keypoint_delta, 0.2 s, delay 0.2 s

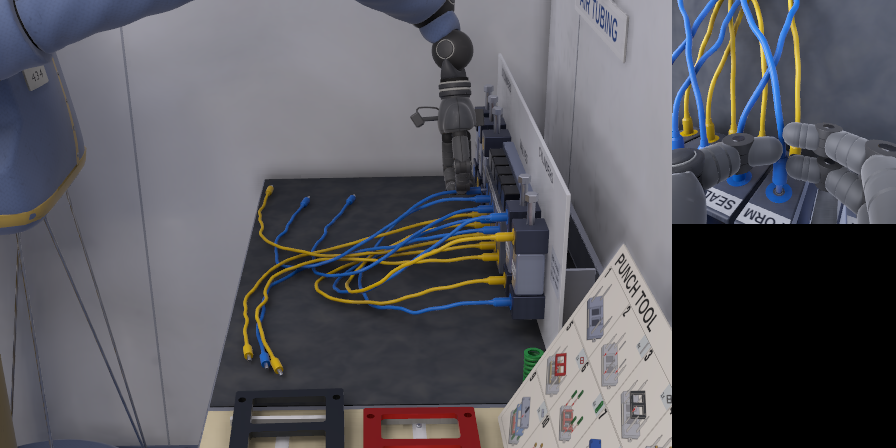R 211 718 1769, 4 93 -36, 2 36 93, 1, tips 0 -13 159, 15 8 161, -15 13 160. Base. Camera 821, -1 40 92, 100 3 0

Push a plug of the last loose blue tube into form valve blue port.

R504500500500501504500498496t500503498i500497498m500498500 B500500500
